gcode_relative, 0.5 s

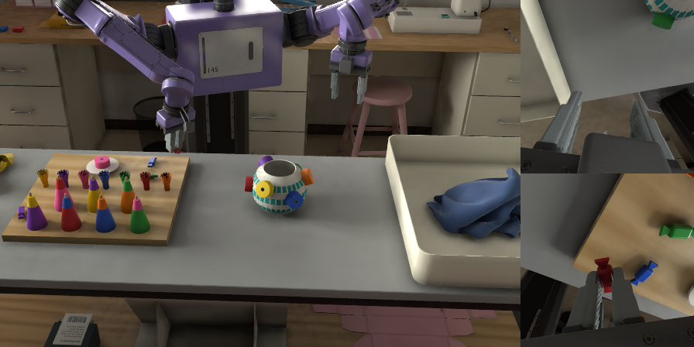R 351 -227 83, -21 -8 -98, 37 -93 0, 16. L 527 208 256, 0 0 -100, -66 -75 0, 58. Base. Camera 1866 -440 940, -81 25 -53, 29 96 0

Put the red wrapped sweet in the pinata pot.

T1 G91 G1 X74.3 Y68.9 Z52.4 A1.7 B-3.6 C-1.6 S12.4
